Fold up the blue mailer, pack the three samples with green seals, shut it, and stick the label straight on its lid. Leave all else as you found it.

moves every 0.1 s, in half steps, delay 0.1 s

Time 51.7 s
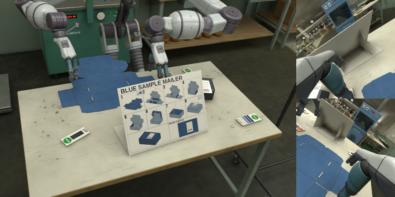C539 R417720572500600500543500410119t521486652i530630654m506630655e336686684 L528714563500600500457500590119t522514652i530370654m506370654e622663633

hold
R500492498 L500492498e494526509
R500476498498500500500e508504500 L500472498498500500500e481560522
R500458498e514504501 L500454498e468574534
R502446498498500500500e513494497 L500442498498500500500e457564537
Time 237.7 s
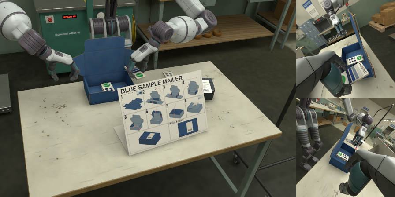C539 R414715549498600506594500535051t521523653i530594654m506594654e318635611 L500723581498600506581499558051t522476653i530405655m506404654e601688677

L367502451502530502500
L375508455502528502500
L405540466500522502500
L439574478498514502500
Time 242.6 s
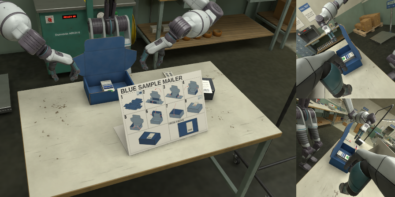C539 R414715549498600506594500535051t521523653i530594654m506594654e317636611 L522714589497600506594500535050t521477653i530407655m506406654e609678684

R514500491 L516500493 B493495500
R516500491 L516500491 B492494500
R519500490 L517500489 B492494499
R521500488 L519502490e506490499 B492493499
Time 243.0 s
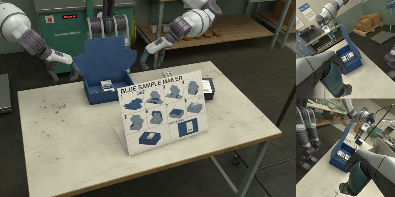C539 R414715549498600506594500534051t521523653i530594654m506594654e316639611 L522714589498600506594500535050t521477653i530407655m506406654e606677686

R522500486 L521500488 B491493500
R523500487 L523500487 B490492500
R523500489e516506483 L523500489 B490492499
R523498487 L523500489 B489491499
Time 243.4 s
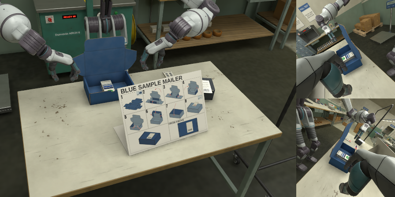C539 R414715549498600506594500534051t521523653i530594654m506594654e315642610 L522714589498600506594500535050t521477653i530407655m506406654e603675688

R526498485 L526498485 B489491499
R528502486500498500500 L526502485 B488491500
R528500484 L528500484 B488490500
R530500484 L530500486 B488490499
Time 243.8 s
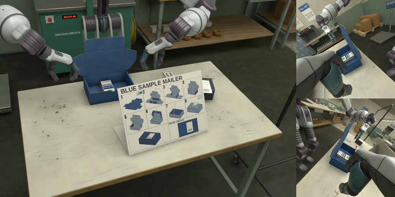C539 R414715549498600506594500535051t521523653i530594654m506594654e314644610 L522714589498600506594500535050t521477653i530407655m506406654e598674691

R528500484 L528498484 B487490499
R530500484 L528500484 B487490499
R531500482 L530500484 B487489499
R531500482 L532500485498498500500 B487489499
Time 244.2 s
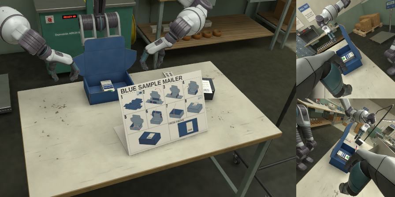C539 R414715549498600506594500535051t521523653i530594654m506594654e313647609 L522714589497600506594500535050t521477653i530407655m506406654e593673693

R533500483 L531500482 B486489499
R533500483 L530500484 B486489500
R533498483 L532500485500500498500 B486489499
R533500483 L533500483 B486489499
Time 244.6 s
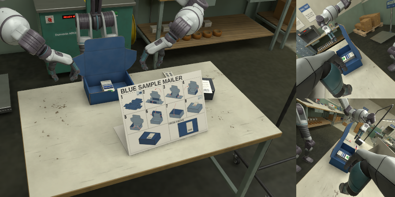C539 R414715549498600506594500534051t521523653i530594654m506594654e312650609 L522714589497600506594501535050t521477653i530407655m506406654e586672696

R531500480 L531500480 B486489499
R531500482 L531500482 B487489500
R533500483 L532500485 B487489499
R533500483e527502480 L532500485 B487489499
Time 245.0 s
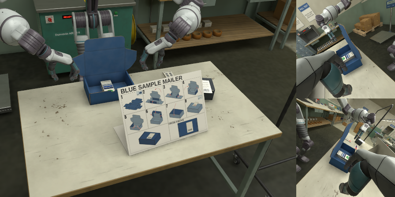C539 R414714549498600506594500534051t521523653i530594654m506594654e311653609 L522714589498600506594500535050t521477653i530407655m506406654e580671698

R533500483498498500500 L530500484 B486489499
R529498482 L530500484 B487489500
R528500484 L528500484 B487490499
R528500484 L528500484500498500500 B488490499
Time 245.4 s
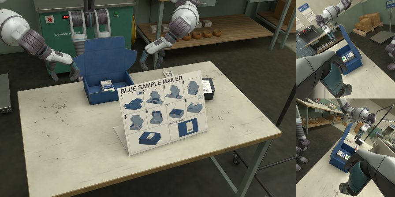C539 R414715549498600506594500535051t521523653i530594654m506594654e311654608 L522714589498600506594500535050t521477653i530407655m506406654e573670699

R530502484 L528500486 B488490499
R530500486 L528500486 B488491500
R526500485 L526500485 B489491500
R525498487 L525500487 B489491499
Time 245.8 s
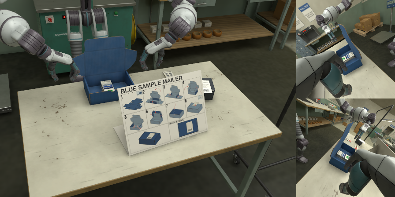C539 R414715549498600506594500535051t521523653i530594654m506594654e311655609 L522714589498600506594500535050t521477653i530407655m506406654e567669700

R523500487 L523500487 B490492499
R522500486 L521500488 B490492499
R521500488 L521500488 B491493500
R521500488 L521500490 B491493500
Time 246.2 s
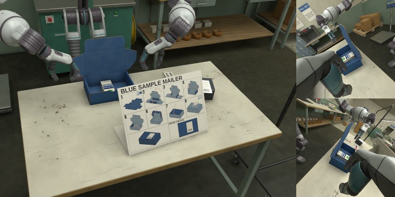C539 R414715549498600506594500534051t521523653i530594654m506594654e311657609 L522714589498600506594500535050t521477653i530407655m506406654e562669701

R521502490 L519500490e504490493 B492494499
R516500491 L518500492 B493494499
R514500491 L516500491 B493494500
R514498491 L514500493 B494495500
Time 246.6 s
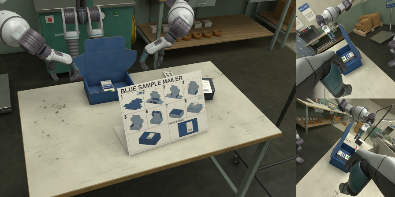C539 R413715549498600506594500534051t521523653i530594654m506594654e311657610 L522714589498600506594500535050t521477653i530407655m506406654e558667701

R514500493 L512502494 B495496500
R512500494 L512500494 B496496499
R510500494 L510502494 B496497500
R505500495 L505500495 B497498500
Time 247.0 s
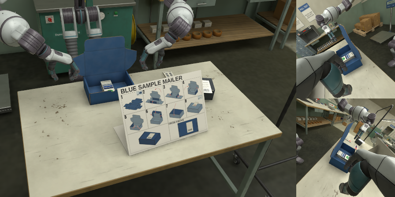C539 R414714549498600506594500534051t521523653i530594654m506594654e311658610 L522714589498600506594500535050t521477653i530407655m506406654e555667702

R505500497 L505500497 B497498500
hold
R502502500e503492497
R502500500e500492498
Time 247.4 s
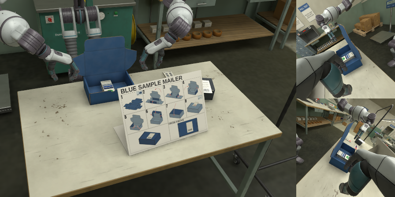C539 R413715549498600506594500534051t521523653i530594654m506594654e311658610 L522714589498600506594500535050t521477653i530407655m506406654e554667702

hold
hold
hold
hold
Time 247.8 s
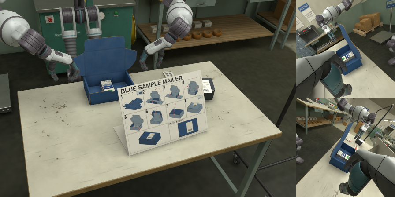C539 R414715549498600506594500534051t521523653i530594654m506594654e311657610 L522714589498600506594500535050t521477653i530407655m506406654e554666702

hold
hold
hold
R523476524503528505500t500501500i500499500m500499500 L469476503507472497500
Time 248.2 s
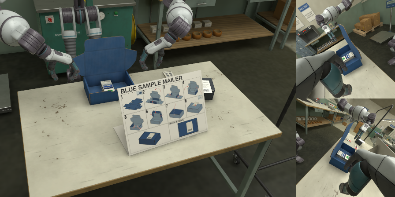C539 R414715549498600505594500534051t521523653i530594654m506594654e311657610 L522714589498600506594500535050t521477653i530407655m506406654e554666702

R547452548506558510500t500503500i500498500 L435452506511442496500t500496500i500503500m500501500
R554438559506570512500t500501500i500499500 L422438509512430494500t500499500i500501500m500500501
R552442559506568510500 L424442511511432496500t500495500i500504500m500502500
R550448561506566510500t500499500e482470498 L425448514511434496500t500501500i500499500m500501500
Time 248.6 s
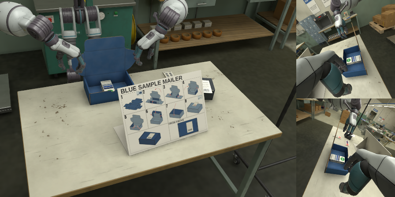C539 R422705559494599511600507496048t521524653i530593654m506593654e306654611 L509705591498599513573493568048t521476653i530408655m506407655e556665706

R545452562506564510500 L426454518511438498500
R526476574505544505500 L434474538508456500500
R501506584504518501500 L445504563504480501500
R489548567502504500500 L462548557e509516543
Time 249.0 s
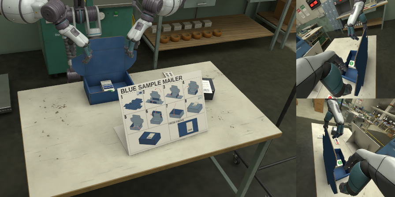C539 R430698573493598517591513460049t521523653i530593654m506593654e303649611 L494697597494598518542486590048t521476653i530407655m506408654e558663709

R495580532 L482582527
R503574505505476497500e503514503 L496574501501524504500
R512536494508446492500e519498488 L496536489499554512500
R513500487509430486500 L498500481498570516500
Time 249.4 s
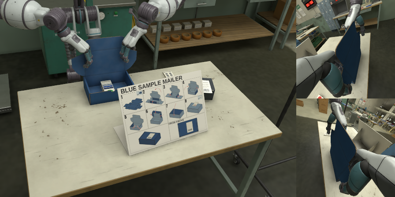C539 R429711580492598518595513470049t521523653i530593654m506593654e300654614 L490711603494598519553487584048t521476653i530407655m506408654e558668715

R513496487513426487500 L500496482502574519500
R512494482517424487500t500501500 L501494480503576521500t500499500i500501500
R519492480520422486500t500507500i500496500m500498500 L498490471505578524500t500493500i500505500m500502500
R525492479522424484500t500513498i500492499m500496499 L495492468506576526500t500487498i500509499m500504499
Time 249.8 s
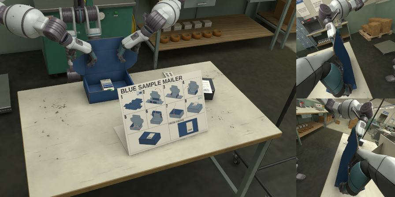C539 R432710578491597523597503524049t523523653i529593654m506593654e312656609 L490710599491597523589497545048t523476653i529407655m506408654e553669703

R528492484522426484500t500516497i500489498m500495499 L489492469506574526500t499484497i500510498m500505499
R531490491522434486500e626502469 L482492471507566524500
R535490498521446488500t499512497i500493499m500495499e618496476 L475490476507554522500t499488498i500506499m500505499
R536492502518462494500t499510498m500495499 L472492479509538516500t500490498i500505499m500505499e442482423
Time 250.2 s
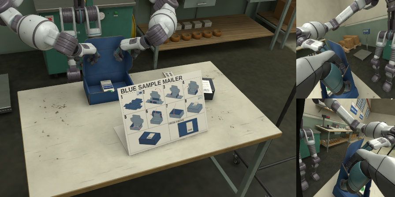C539 R437709575489594533573485567030t524535651i529582653m506588653e336659603 L488709594487594533599515497029t523465651i529418653m506413653e540669682

R536494504513482499500t499509499i500496500 L470496481510520510500t500491499i500505500m500505500e463474445
R530496505508494502500t499508499i500496500m500496500 L475496484507506504500t499492499i500504500m500504500e481474465
Rt499507499m500496500 Lt499493499i500503500m500504500
R496496499497506503500t499504499m500497500 L503494503499494496500t499496499m500502500
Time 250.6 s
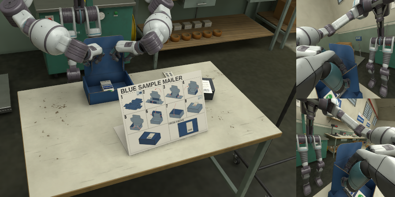C539 R443709576486591540564478574017t523542651i529577653m506582653e351659601 L482708590485591540597522486016t523458651i529423653m506419653e531665670

R476494497488520506500t499497501i500504501m500501501 L522494513496480489500t499503501i501497501m500499501
R462492495481542512500t499489503i501508502m500504502 L532492522494458480500t499510502i501492502m500496501
R457486498477570519500t499484503i501512502m500508502 L533486526496430470500t499516502i501488502m500492501
R459468499481572520500t499485502e366472519 L531468526498428471500t499515502e586480601
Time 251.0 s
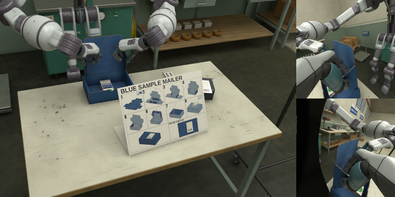C539 R438708575487593534580490559025t522537653i530582654m506583654e341658602 L487707593488593535599510507024t522463652i530419654m506417654e539664677

R467432492490542510500i500505500m500504500e414458507 L529434515497458485500t499509501e559464558
R464422477502532498500t500499500i500499500m500499500 L542422505500470502500t500501500i500499500m500500501e542468542
R445458463516556491500i500499500m500499500 L566456507508446518500e547492582
R426490456525582487500 L587490516512418527500t500498500m500501500e559510628
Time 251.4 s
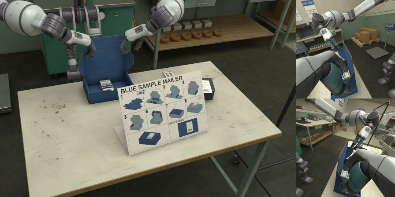C539 R430695572493594534596498527040t521527654i530587655m506588655e320650604 L495694596484594530591502542040t521473653i530412655m506412655e552658692

R417492461528592484500i500501500 L589494524514406530500e560508651
R421500476528594484500 L576500534512406529500e552500659
R434528499528594484500 L550526542512406529500e540496667
R455548516526586485500 L526548541510414529500e529490652
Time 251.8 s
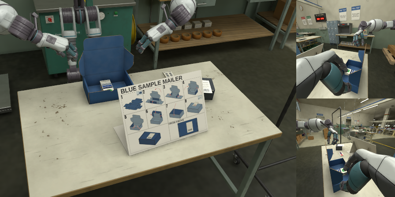C539 R416695565529585545591490461039t521528654i530588655m506587655e292651618 L510694600449585516544510589038t521472653i530412655m506413654e564659721

R471550520521570488500 L510550535507430522500
R480544518517556489500e440472546 L504546528506444518500
R481544518516550491500e453466534 L501544525507450516500
R491542521513544495500 L491542521505456513500
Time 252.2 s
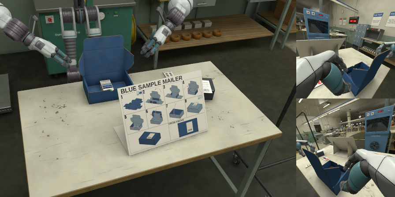C539 R411704569556575536561493421039t521528654i530588655m506587655e273647633 L511703606435575491495507600038t521472653i530412655m506413654e569656746

R507536522509534496500 L478536514504466511500
R519534525507526495500 L470538507504474509500e492518517
R522536521507524495500e502542517 L471536502505476507500e484538515
R515524514505516497500 L482524500503482505500
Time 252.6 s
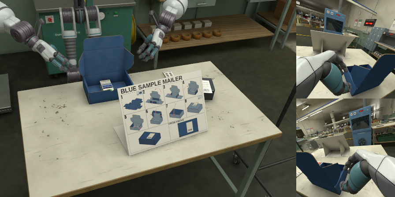C539 R413711574566571526540497408039t521528654i530588655m506587655e270645636 L507711608433570477471503596038t521472653i530412655m506413654e569655754

R505512505502508498500 L491510502
hold
hold
hold
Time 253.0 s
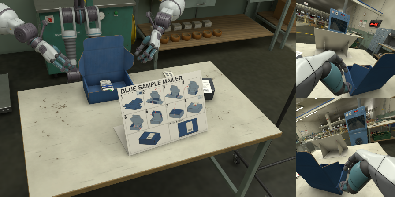C539 R414713575568569524535498406039t521528654i530588655m506587655e270650639 L505713608433570474465501594038t521472653i530412655m506413654e567659755

hold
R498500500
hold
hold
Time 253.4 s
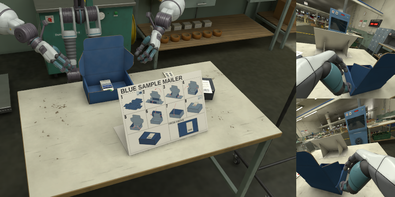C539 R414714574568569524535498406039t521528654i530588655m506587655e270650639 L505713608433570474465501594038t521472653i530412655m506413654e567659755

hold
R528500511 L466500486
R557498521 L432500474
R571500522 L422502466
R568498516 L436498465498500500500
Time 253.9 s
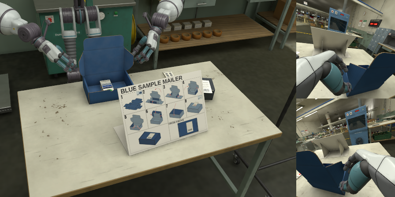C539 R420714577568569524535498406039t521528654i530588655m506587655e273654638 L498713606433570474465501594038t521472653i530412655m506413654e565664752

R562500516 L462498479
R554500516t500503500i500498500m500498500
R545502518i500499500m500499500
R537504519t500509498i500495499m500497499e525526491
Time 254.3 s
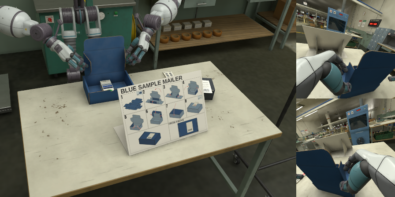C539 R433714580568569524535498406038t521529654i530587655m506587655e281664635 L490713601433570474465502594038t521472653i530413654m506413654e562671746

R531504517t500509498i500495499m500497499e520520494 L498502500
R526502514t500505499i500496500e517518496
R518500510t501503500i500498500e513512499
R512502511t501503500i500497500m500498500
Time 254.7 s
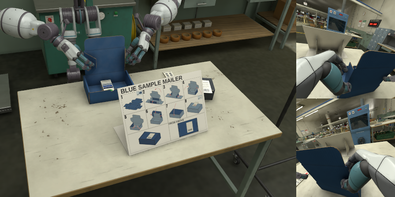C539 R440714583568569524535498406027t521536652i530583654m506584654e285669633 L490713601433569474465502594038t521472653i530412655m506413654e562672746

R508500510t501505499i500496499m500498500
R504500509t501506499i500495499m500497500
R501500506t501507499i500495499m500497500 Li500501500
R499500506t501507499i500495499 L496500499
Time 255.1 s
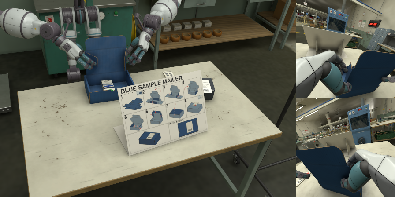C539 R441714585568569524535498406022t522538652i530581654m506581654e286670634 L490713601433569474465502594038t521472653i530412655m506413654e562672746

R498500508t501507498i500494499m500497499 L481500492
R499500506t501507498i500493498m500497499 L464500486t500498500i500501500m500502500
Rt500507498i500493498m500496499 L456504484t500497500i500501500m500501500
R498500500i500495499 L458506486t500494499i500503500m500502500
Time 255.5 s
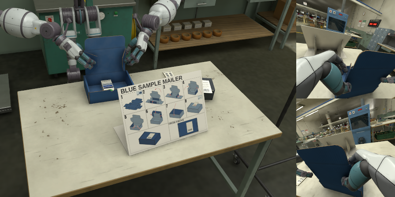C539 R441714587568569524535498406013t522544651i530576653m506578653e285670634 L486713600433569474465502594038t521471653i530413654m506413654e560674744

L463504492
Rt501504499m500499500 L470502495t500495499i500504499m500502499
Rt501504499i500496499m500499500 L480500499t501495499i500504499m500502499
R502500500 L484500500t501495499i500504499
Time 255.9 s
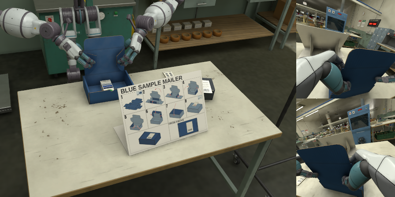C539 R441714587568569524535498406007t521547650i530574653m506575653e285670634 L479714598433570474465502594030t521466653i530415654m506415654e556680741

Rt501506499i500495499m500498500 L489500502t500496499i500504500m500502500
L493500505t500496499m500502500
L495500505t500495499i500504499m500502500e504494499
Rt501504499i500496499 L497500505t501494499i500505499m500503500e504494501
